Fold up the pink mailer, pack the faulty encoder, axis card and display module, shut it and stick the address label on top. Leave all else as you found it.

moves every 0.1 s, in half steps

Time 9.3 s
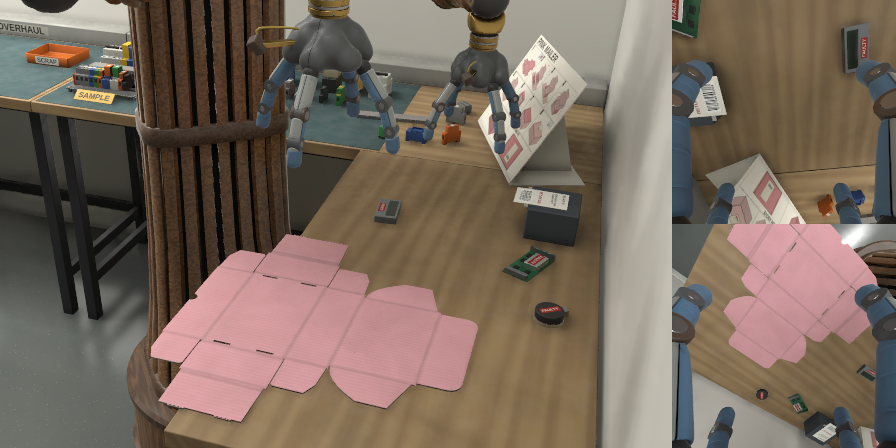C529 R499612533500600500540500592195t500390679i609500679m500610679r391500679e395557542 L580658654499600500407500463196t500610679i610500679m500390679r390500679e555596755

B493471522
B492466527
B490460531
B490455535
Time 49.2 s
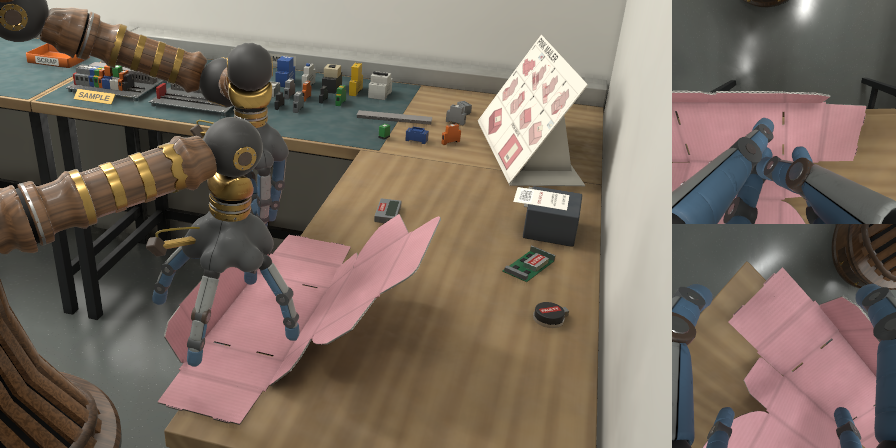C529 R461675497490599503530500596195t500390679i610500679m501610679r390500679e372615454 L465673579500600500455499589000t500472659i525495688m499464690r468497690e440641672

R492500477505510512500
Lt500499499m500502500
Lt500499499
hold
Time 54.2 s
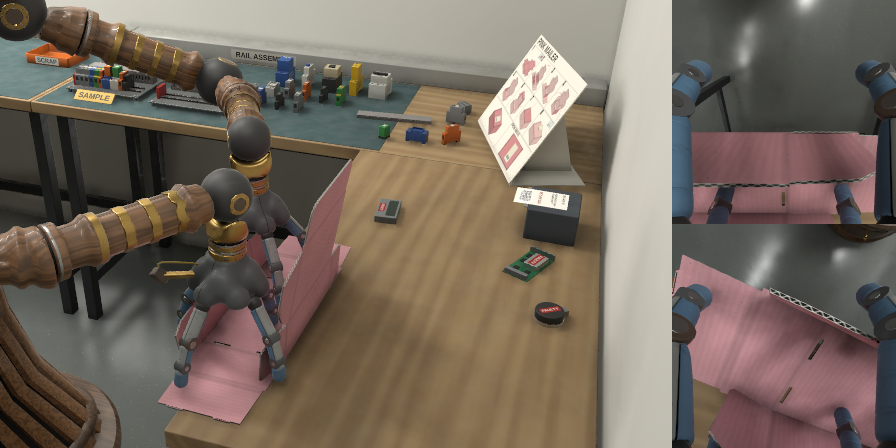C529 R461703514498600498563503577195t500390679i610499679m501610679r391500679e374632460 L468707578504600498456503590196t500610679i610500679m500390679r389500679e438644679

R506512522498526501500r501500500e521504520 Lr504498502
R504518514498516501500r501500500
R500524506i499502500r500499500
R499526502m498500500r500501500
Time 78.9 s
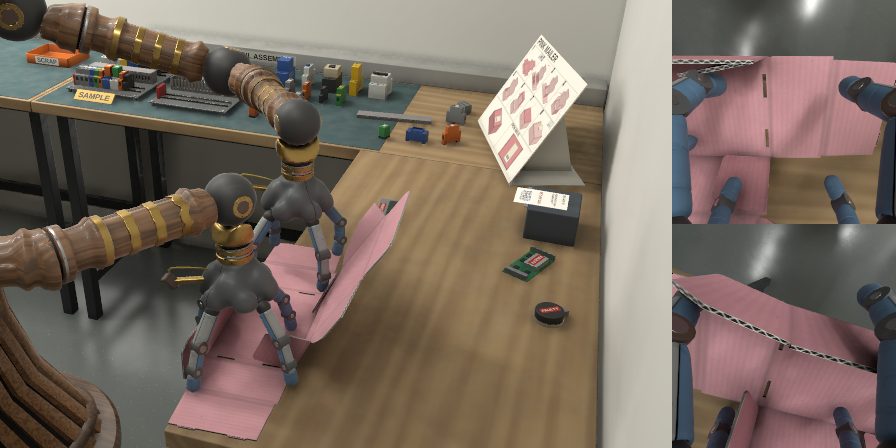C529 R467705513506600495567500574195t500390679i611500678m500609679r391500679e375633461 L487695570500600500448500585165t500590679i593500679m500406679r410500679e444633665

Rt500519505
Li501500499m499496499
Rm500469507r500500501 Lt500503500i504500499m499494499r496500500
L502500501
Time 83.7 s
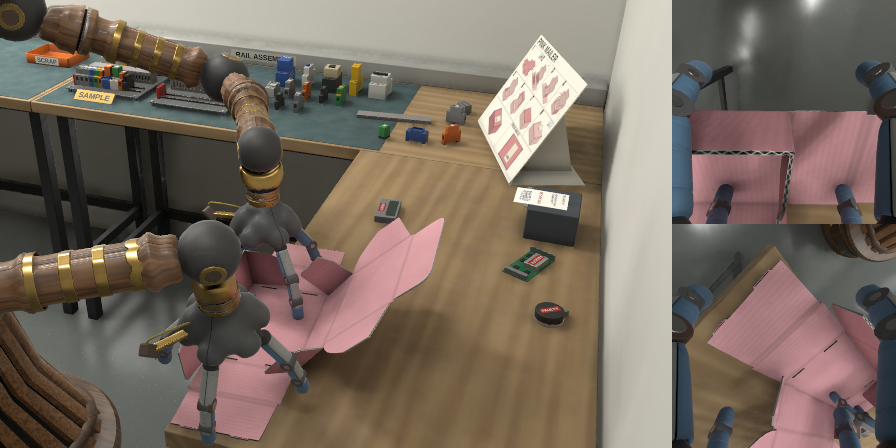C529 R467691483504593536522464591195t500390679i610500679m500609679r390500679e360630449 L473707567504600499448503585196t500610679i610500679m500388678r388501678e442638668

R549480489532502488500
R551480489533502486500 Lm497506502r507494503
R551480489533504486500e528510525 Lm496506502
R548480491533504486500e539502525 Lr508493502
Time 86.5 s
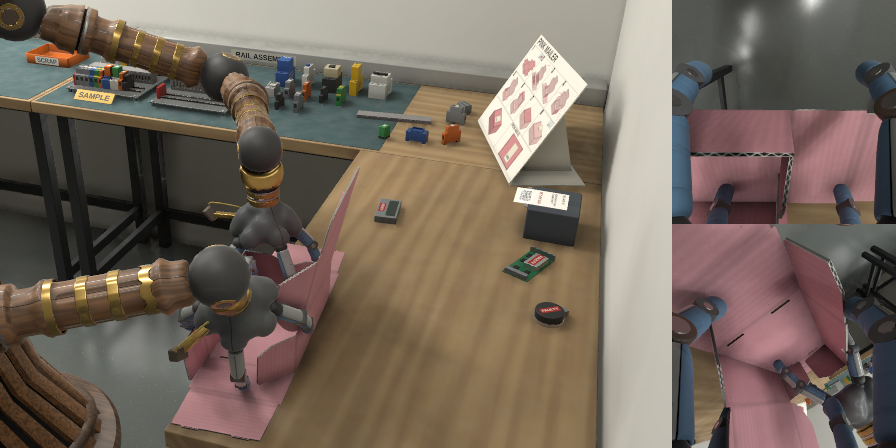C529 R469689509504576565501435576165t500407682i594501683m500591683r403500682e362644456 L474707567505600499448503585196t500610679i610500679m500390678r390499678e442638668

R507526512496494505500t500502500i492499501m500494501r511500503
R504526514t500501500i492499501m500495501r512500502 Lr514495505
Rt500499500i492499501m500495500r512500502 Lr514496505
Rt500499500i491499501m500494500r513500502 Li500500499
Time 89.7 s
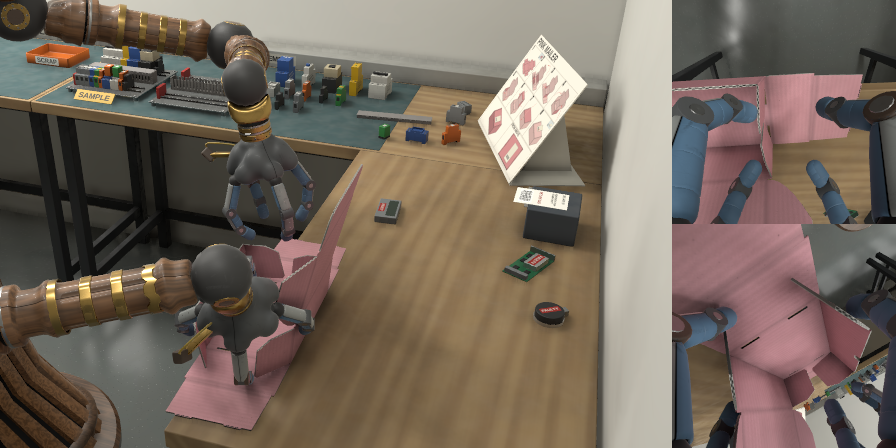C529 R469692512505577563498437578151t500419679i598500676m500589679r408499677e362646457 L476679579517598499456509589089t500559678i549500678m500450678r450500678e444623682

Rt500483498i499500501r498500500 Lt500492499i494500499m500506499r507500499
Rt500483498i496500502r500501501 Lt500486497i487500496m500513496r513500496
Rt500483498i494501502r501501502 Lt500480494i475500491m500525491r525500491
Rt500483498i493501502r502501502 Lt500483495i479500493m500521493
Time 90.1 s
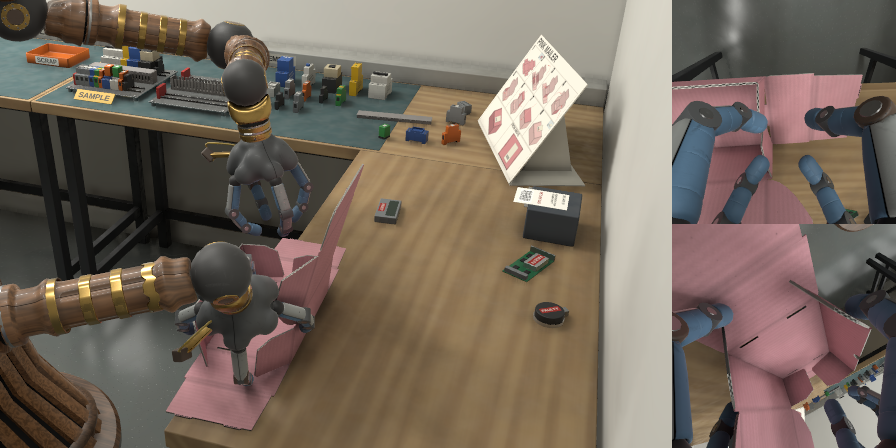C529 R469692512505578563497437578155t500415679i596499677m500589679r407499678e362646457 L476679579517598499456509589055t500540674i534500672m500466673r466500673e444623682

Rt500482498i493501502r503501502 Lt500507503i513500504m500488504r488500504
R499508496i493501502r503501501 L502496509499502496500t500517506i525500508m500476508r476500508
R500512494502502501500t500481497i493501502r503501501 L510494525499506487500t500517505i524500507m500476507
R500514494i493501502 L511494528500506485500
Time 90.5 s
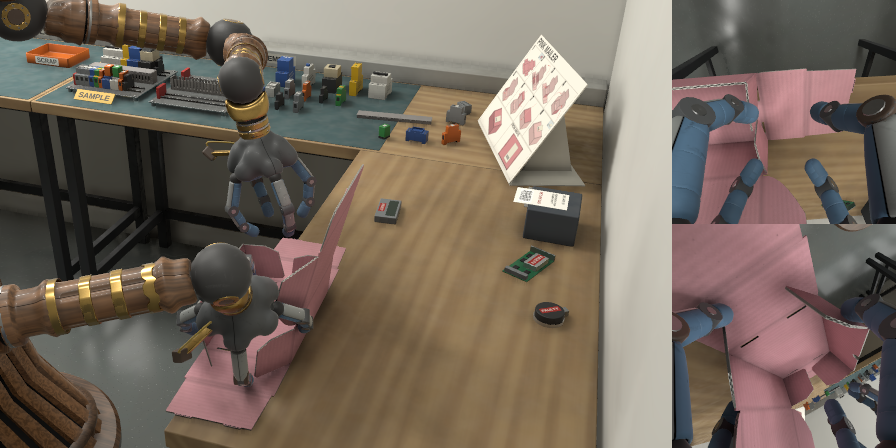C529 R469692511505577563498437577154t500415679i592500679m500589679r409500679e362646457 L477679583523597498459511591087t500554679i553500679m500448679r448500679e443623685

R499514496t500479497r503500501 Lt500502500
Rt500478497i494501501 L501500502r498500500
Rt500477496 L499500498500500500500
Rt500475496
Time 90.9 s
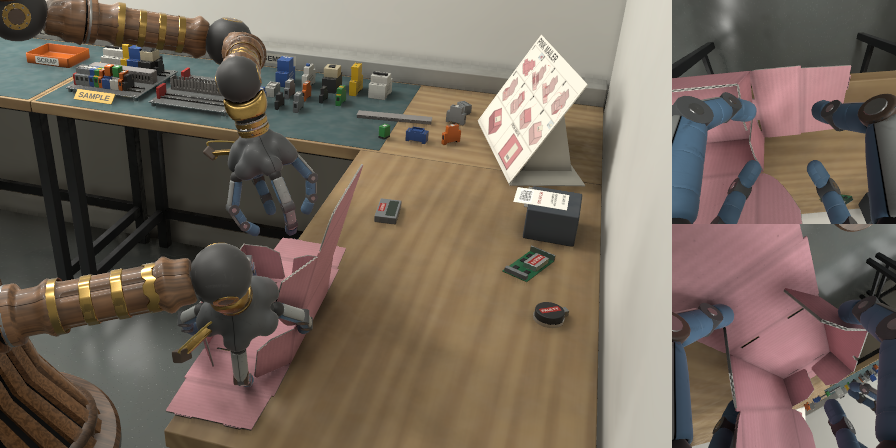C529 R469692511505578563498437578154t500416679i589500679m500589679r410500679e362645457 L478679584525597498460512591090t500555679i554500679m500446679r445500679e443623687

Rt500474496r502500500
Rt500473495 L501504504
Rt500472495 L515530529498496508500
Rt500471495i497501500r502500500 L529556554498490516500
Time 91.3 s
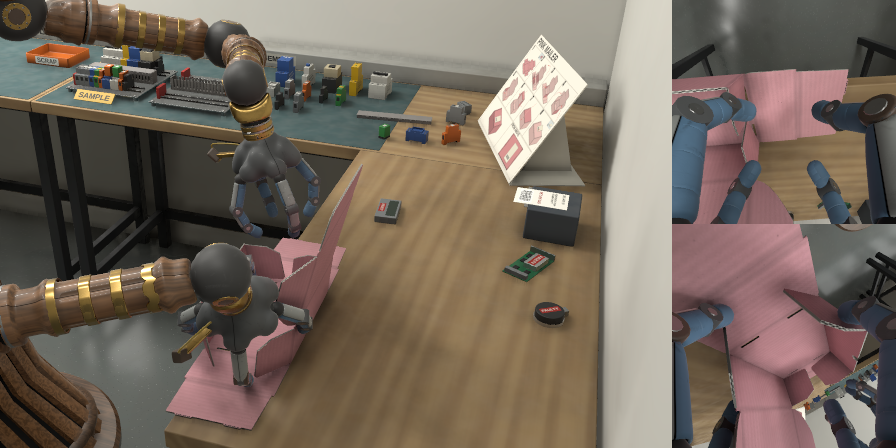C529 R469692511505577563498437578154t500416679i589500679m500589679r410500679e362646457 L479681586523597498459512590090t500555679i554500679m500446679r445500679e442625689

Rt500470494 L535568560497490520500e478536533
Rt500469494 L537568548497492520500e484530519
Rt500468493i498501500r502500499 L542564522501494519500
Rt500468493 L542560499504498516500
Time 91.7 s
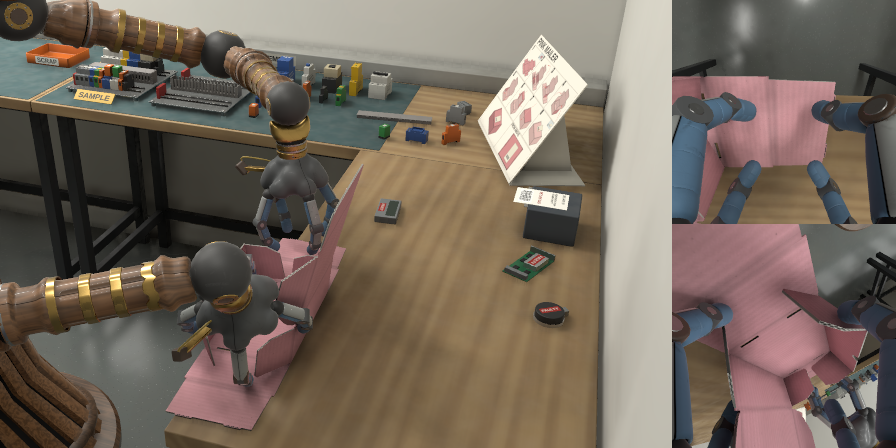C529 R469691512505578563498437578155t500414679i589500679m500589679r410499679e362645457 L488698596506600498451505587090t500555679i554500679m500446679r445500679e438632692

Rt500467493 L532550490505500512500
Rt500467492i499501500 L519540493504500507500
R498514493502500501500t500466492 L507528496501500502500
R497512495t500462490i502502500m500504500r499501501 L501518498500500500500
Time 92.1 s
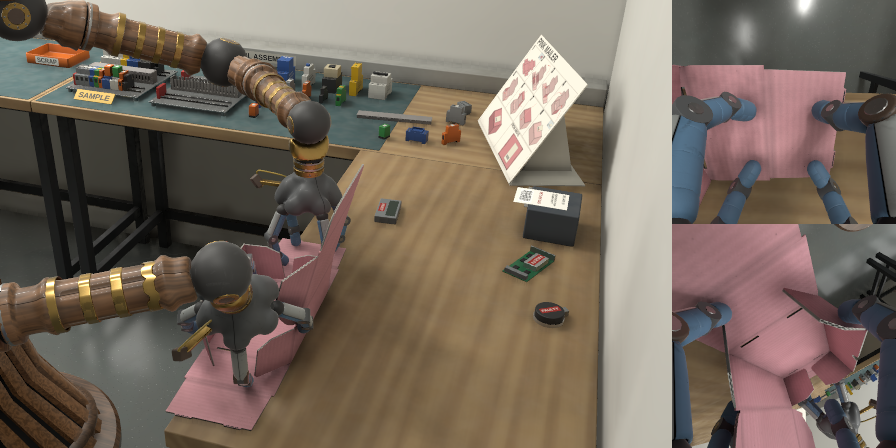C529 R469691511505578563498437578157t500412679i589499679m500589679r410499678e362645457 L491705595500600500451500587090t500555679i555500679m500446679r445500679e440635686

R496504499504504499500t500462490i502502500r498501501 L500518500
R494496500509508498500t500463490i503502500m500503500
R488500505513514497500
R487506511516520496500t500477492 L498518499500500500500
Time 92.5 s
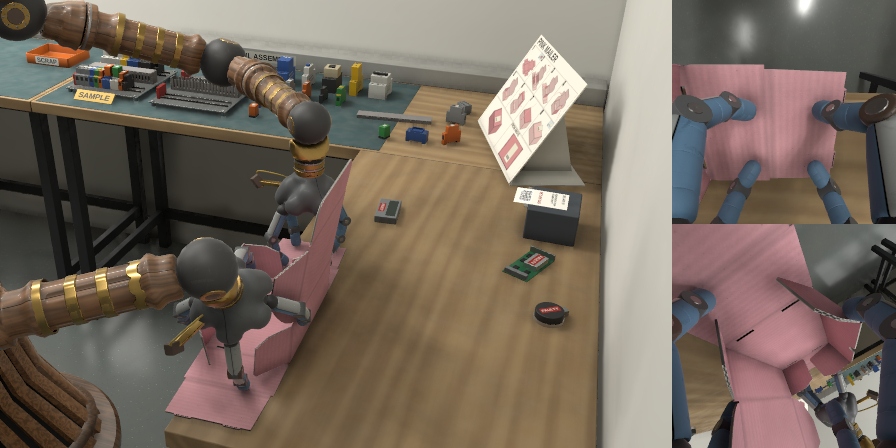C529 R468688513511575565500434576179t500394677i595500678m500592679r408500679e358648456 L492705595500600500451500587090t500555679i555501678m501446679r445500678e440635685

R487510517517522499500t500492497i497501500m500499500r502500500
R490514520518520503500t500512503i489500502m500491501r509500501
R495518519519518505500t500527505i477500502m500479501r520500501 Lm499499501
R498520520521514506500t500536505i465500501m500468500r532500500 Li500498501m499498501
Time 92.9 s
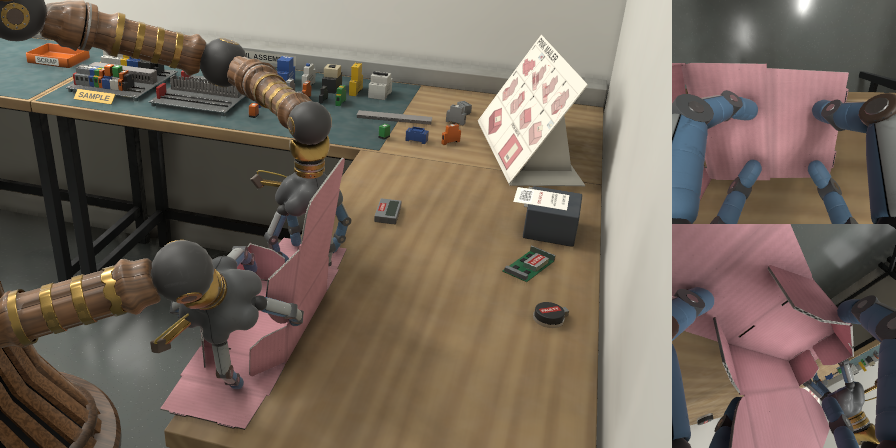C529 R467688513520573566508432573163t500397677i585500680m500580680r419500680e351653454 L492705595500600500452500588089t500555679i553502678m500448678r445501678e440635685

R500522523523510506500t500537504i466501499m500470499r531500499e494530515 Lt500499500m499497501
R504520522525506507500i473500498m500480498r522500498e499528518 Li503496501r500498501
R504518516521504506500t500496499i511502499m500521499r485501499 Lm501495501
R502518515515500506500t500484499i527503499m500530500r476499500 Lt500499500i504496502r501498501
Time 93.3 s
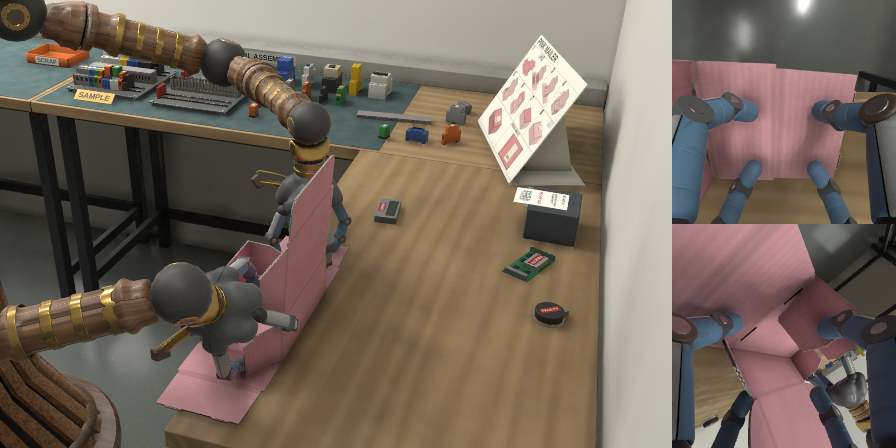C529 R467691516521566572512425565124t500424680i570499680m500567679r427500679e349657456 L492705595500600500452500588088t500555679i553501678m500447678r445500678e440635686

R502510509509500505500i535503498r472500499 Li504496502m500495501
Rt500486499i524502496m500513499r488500499 Li505497502m500495501
Rt500485499i514502497 Li505497502
R500500500500500500500t500483499r503500500 L500500500500500500500m500495502
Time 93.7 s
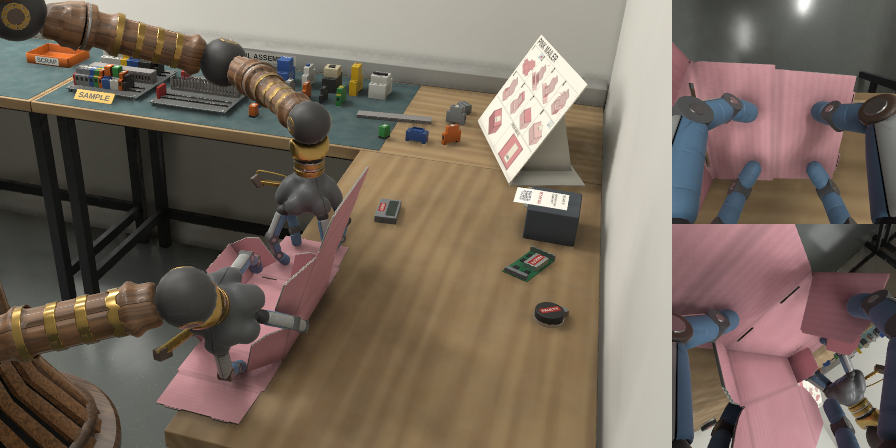C529 R468691516520565573513424564146t500422679i600500676m500587679r408500678e351657457 L492705595500600500451500587089t500554679i553500678m500445678r445499679e440635686

Rt500481499i501502500r503500500 Li506497503r500501502
Rt500480498i497502501r503500500 Lt500501500i505498501r500501501
Rt500479497i494502501r503500500 Li504498501m500499500r500501500
Rt500478497i492502502
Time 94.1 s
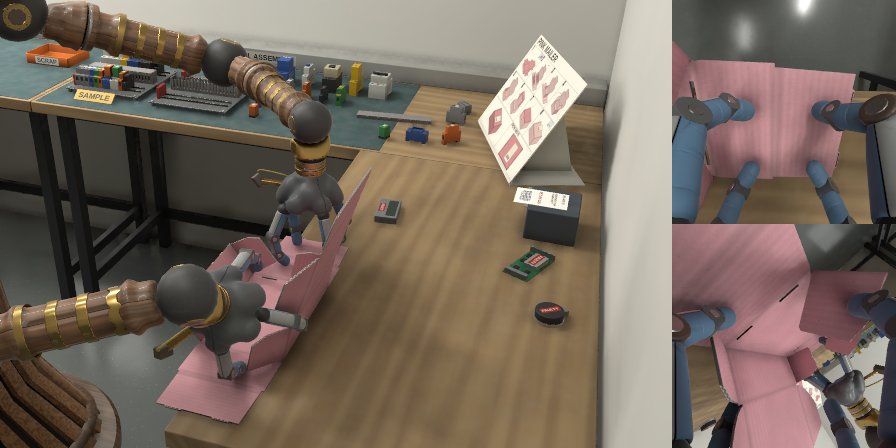C529 R468690516519565573513424564150t500418679i598500677m500588679r411500678e351657457 L492704595500600500452500588093t500555679i556498680m500443680r446499680e440635686

Rt500478497i491502502 L496504499i503499500r499502499
R498510499t500477497i491501502r501501501 L494512498i503500500m500502499
R496514501502502499500t500477497i491501502 L492516498501498498500
R496516501t500476497i492501501r502501501 L492504500m501503500
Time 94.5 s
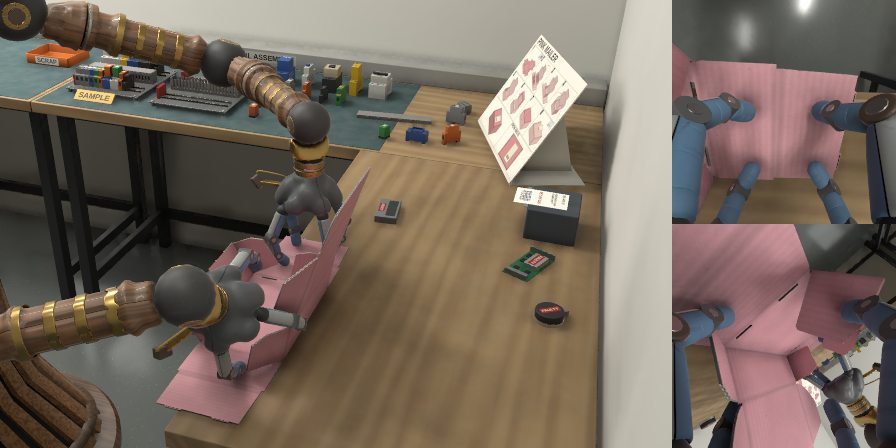C529 R468690516520565574512424563151t500417679i590501679m500588679r411500679e350657457 L491705595501600500451501587092t500554678i554499678m499443679r444500679e439635686

Rt500475496 L490486499501500496500
Rt500473496i495500500 L478464504497500489500t500498500i498501500m501504500r503500500
Rt500472496 L466448509495500480500t500500501i498501500m500501500r501499500
Rt500470495i498500501 L454442514494500476500e484486556
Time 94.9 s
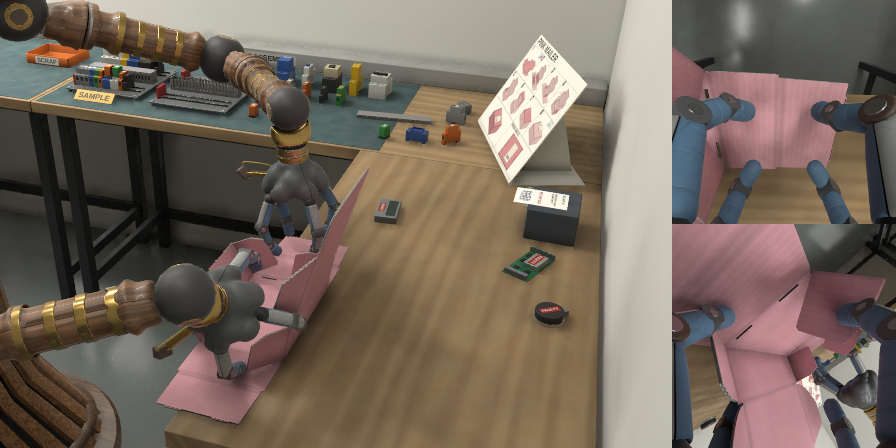C529 R468690516520565573513424564151t500417679i586500679m500588679r412500679e350657457 L486697596511599497452508587088t500554679i555499679m500446679r446500679e438634692

Rt500470495 L453446514492500475500t500501500i500501500m500499500e483486555
Rt500469494i500500501 L469466508e487498532
Rt500468494i501500500r501501500 L489490501499500496500e496502505
Rt500467494 L501500498500500500500e501500496
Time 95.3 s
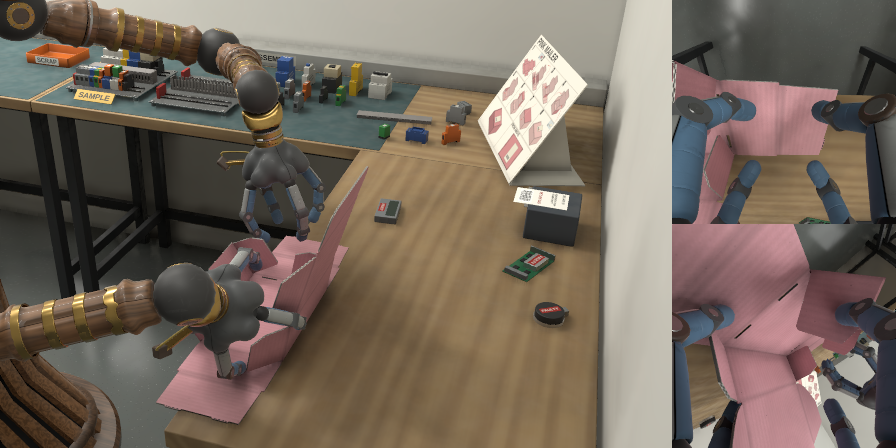C529 R468690516520565573513424564151t500417679i586500680m500588679r412500679e350657457 L481691597521598494453515587090t500555679i555500679m500446679r446500679e435633700

Rt500467493i502500499
Rt500466493r500501499
Rt500465492 L498498499t500502500i501500500m500498500r498500500
Rt500464492i502501500 L497476497t500507500i507500500m500492500r492500500
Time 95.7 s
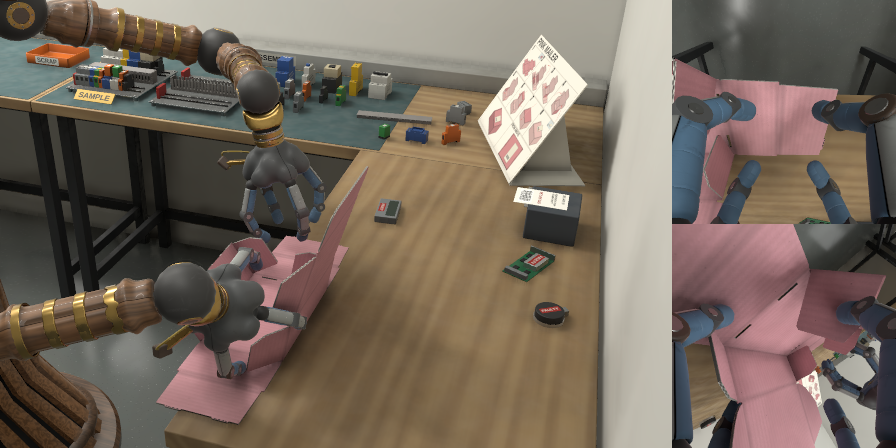C529 R468690516520565573513424564152t500416679i587499679m500588679r412500678e350657457 L481690598520598494453515587091t500556679i555500679m500445679r445500679e435633700

L491450493501500502500t500501500i501500500m500498500r498500500
Rt500463491i502502500 L477448487503502511500t500505500i506500500m500494500r494500500
Rt500462491 L460464479507506521500t500501500i502500500m500498500r498500500
L452474472510506525500t500508500i508500500m500493500r492500500
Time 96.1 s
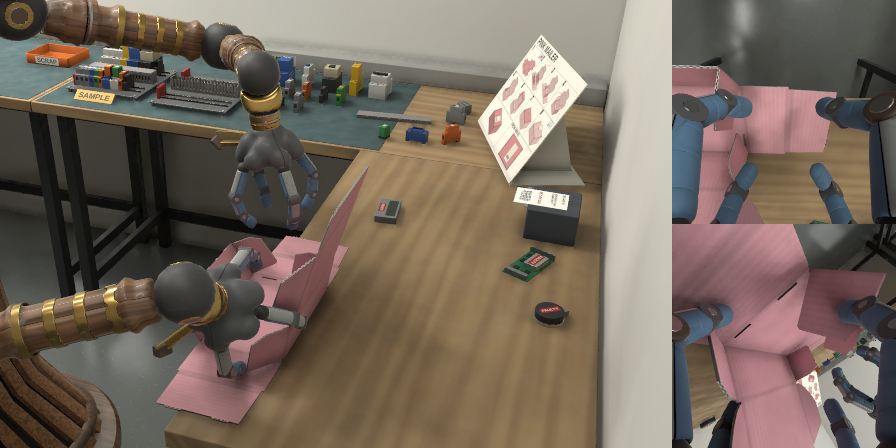C529 R468689516520565573513424564153t500415679i589500679m500588679r412500678e350657457 L475681594510599497454508588101t500560679i560500679m500440679r440500679e438628696

Rt500462490r501502501 L452478472510506525500t500512500i512500500m500488500r488500500e527464456
R497520497t500462490 L466486480506504516500t500516500i516500500m500484500r484500500e518468474
Ri500502500 L486494492t500518500i518500500m500482500r482500500e508486488
Rt500461490 Lt500518500i519500500m500481500r482500500e503494497
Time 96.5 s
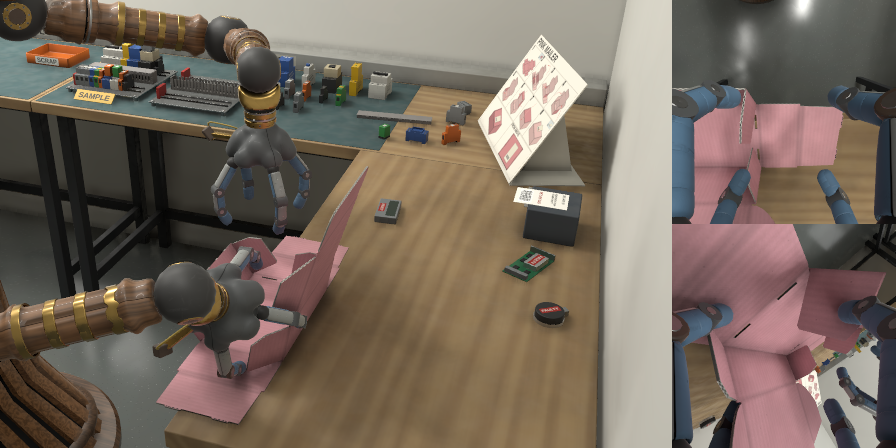C529 R468689516520565573513424564153t500415679i589500679m500588679r411501679e350657457 L469678591501600500455500589138t500579679i578500679m500422679r422500679e441623690

Lt500516500i519500500m500481500r481500500
Rr501500500 Lt500515500i519500500m500481500r481500500
Lt500516500i518500499m500482499r481500500
Rt500461489 Lt500517500i517500499m500483499r483500500
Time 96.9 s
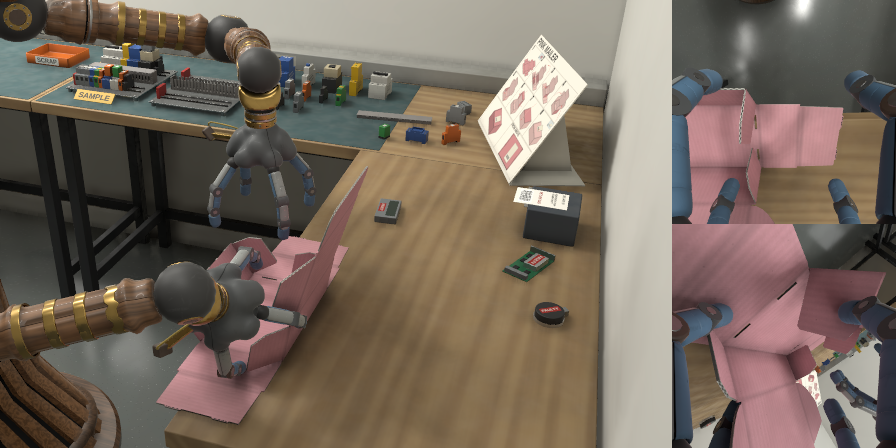C529 R468689516520565573513424564153t500415679i589500679m500588679r412501679e350658457 L469678591501600500455500589181t500600679i601500679m500399679r398500679e442622691

hold
hold
Ri499501500 Lt500504499
Rr501500500 Lt500502500
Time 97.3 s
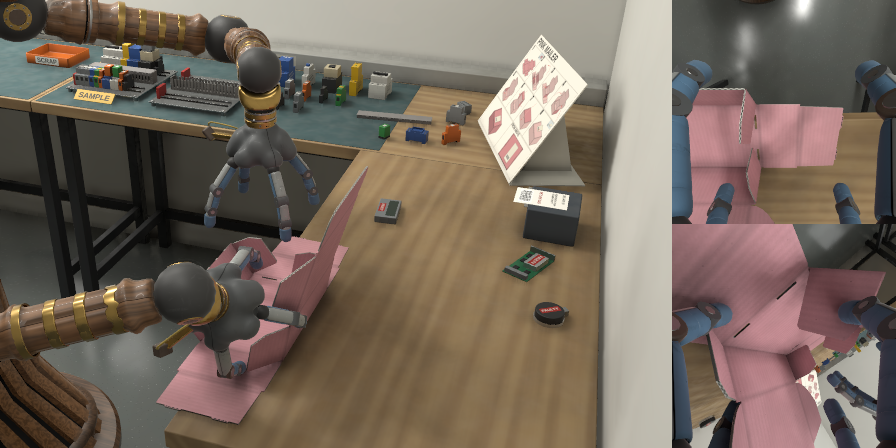C529 R468689517521565573513424564154t500414678i589500679m500588679r412500679e350658457 L469678591501600500455500589196t500610679i610500678m500390678r390500679e442622691

Lt500501500
hold
Lt500499500
L489500472
L476500431
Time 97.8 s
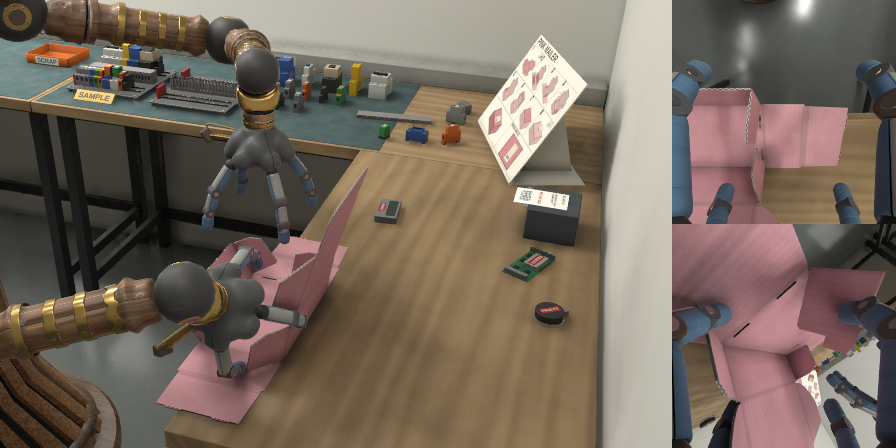C529 R468689517521565573513424564155t500413678i588500679m500588679r412500679e350658457 L468678587501600500455500589196t500610679i610500679m500390678r390500679e442622689

R496520493505500504500t500463490 L468504406
R497520489511496505500 L467506402e518502414
R495518488513492506500 L473528426500500500500e510510434
R496518491513492506500 L485560458e499528466
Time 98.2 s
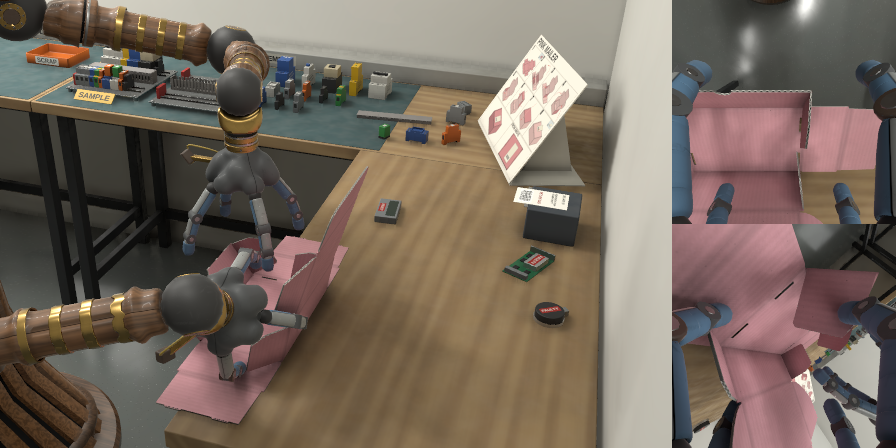C529 R468689515516561578512420560154t500414678i588500679m500588679r412500679e353657458 L462683569500600501455499589196t500610679i610500679m500390678r390500679e446623672

R496518491513494506500 L494586484e491544487
R496516491515494506500 L501592496
R496518493513494506500 L511578497
Rt500464491 L525550492
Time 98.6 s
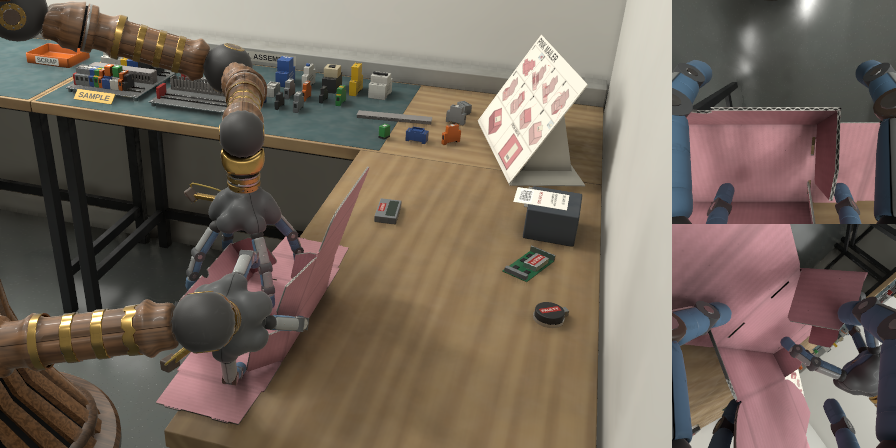C529 R468688514510555583510417555155t500413678i588501679m500588679r412500679e356656460 L463701568500600501455500589196t500610679i610500679m500390678r390500679e444633670

L534524489
Ri499500500 L535510487
Rt500465491 L528508489
L514518494
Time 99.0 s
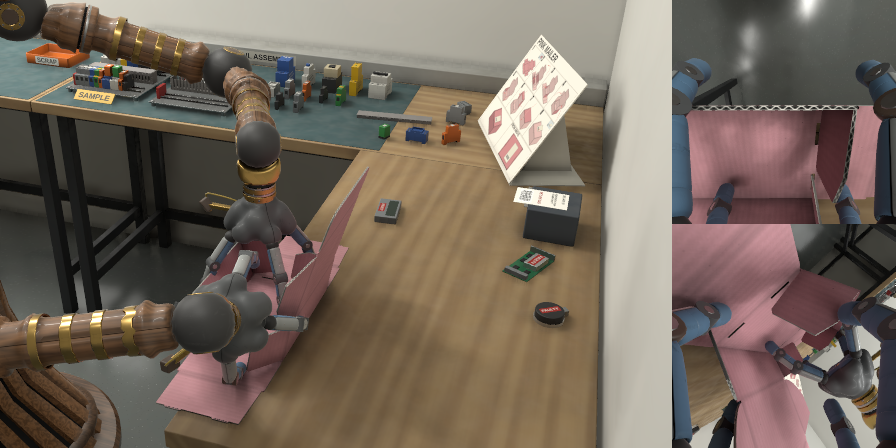C529 R468688514510555583510417554155t500413678i588501679m500588679r412500679e356656460 L470704565500600500456500590196t500610679i611501678m500390678r390500679e444634666

Ri500499500 L505528497e498508493
Rt500464491i502499500m500502500r500501500 L502532501i498499502e497510497
R496518499 L503528503i496499502e497510497
R496514499i502500500r499501500 L503526505i494499503
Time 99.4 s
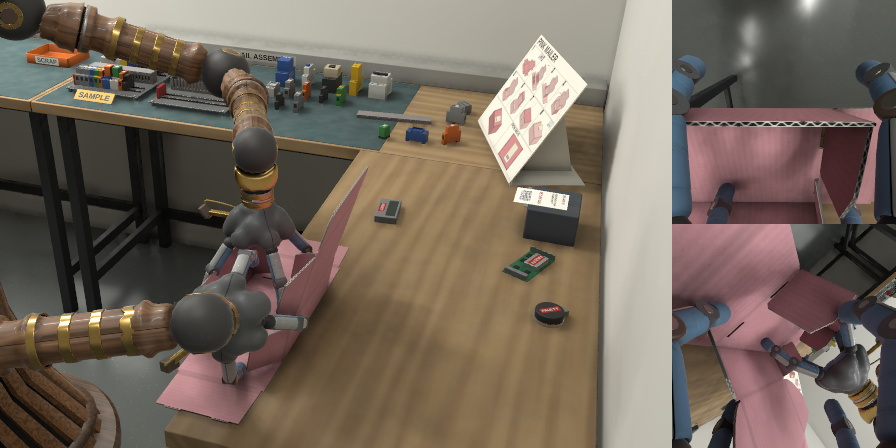C529 R467687514510555583509416554158t500412678i589500679m500589679r411500679e357656460 L470706564502600499455502589196t500610679i615500676m500391679r389500678e444635666

R496508499t500461490i504500500m500504500r496501500 Li491499504
R497502497t500464491i501500500m500502500r498501500 Li491499504
R496500499498504506500t500461489i505500500m500505500r494501500 Li490500505r503499501
R497502503495508505500t500467490i502500500m500502500r497501500 L505524505i489500505m500499501
